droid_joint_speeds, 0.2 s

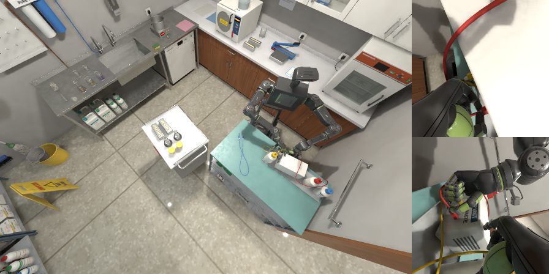R joints 88 17 -103 96 -158 35 -143, 555 102 118, 64 8 -76, 23 93 29, 73, tips 15 -12 123, 15 108 123, 7 43 74, -10 40 66, -21 39 60. L joints 89 45 -100 92 90 -76 141, 511 191 51, 7 -65 -76, 4 -76 65, 0, tips 16 -38 106, 19 -54 108, 7 -45 62, -10 -43 56, -22 -42 50. Torso joints 431. Base. Camera 1235 -370 1513, -38 -14 -91, -37 93 1

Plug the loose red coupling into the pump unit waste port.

[0.00, 0.00, 0.00, 0.00, 0.00, 0.00, 0.00, 0.40, 0.000, 0.000, 0.000, 0.000, 0.000, 0.000, 0.000, 0.000, 0.000, 0.000, 0.000, 0.000, 0.000, 0.000, 0.000, -0.01, -0.03, 0.01, -0.06, 0.01, 0.00, -0.02, 1.00, 0.000, 0.000, 0.000, 0.000, 0.000, 0.000, 0.000, 0.000, 0.000, 0.000, 0.000, 0.000, 0.000, 0.000, 0.000, 0.000, 0.000, 0.000, 0.00]
